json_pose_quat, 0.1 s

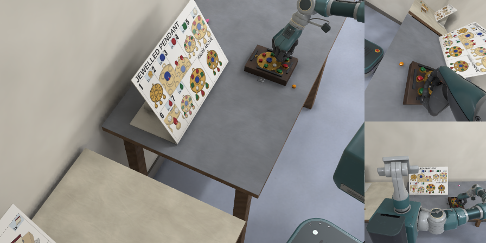R 519 -357 35, 0 0 -100, 20 98 0, 0, tips 18 39 104, 20 51 106, 7 44 71, -10 41 63, -22 40 57. Base. Camera -24 870 1471, 38 -44 -81, -78 -62 -3
{"arm": {"position": [0.519, -0.357, 0.035], "rotation": [0.000, 0.100, 0.995, 0.001], "gripper": 0.000, "thumb": [0.018, 0.039, 0.104], "index": [0.020, 0.051, 0.106], "middle": [0.007, 0.044, 0.071], "ring": [-0.010, 0.041, 0.063], "little": [-0.022, 0.040, 0.057]}, "base": [0.000, 0.000, 0.000]}

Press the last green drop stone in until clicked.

{"arm": {"position": [0.516, -0.359, 0.021], "rotation": [-0.004, 0.099, 0.995, -0.002], "thumb": [0.018, 0.042, 0.104], "index": [0.020, 0.048, 0.106], "middle": [0.007, 0.044, 0.072], "ring": [-0.010, 0.041, 0.062], "little": [-0.021, 0.040, 0.057]}}
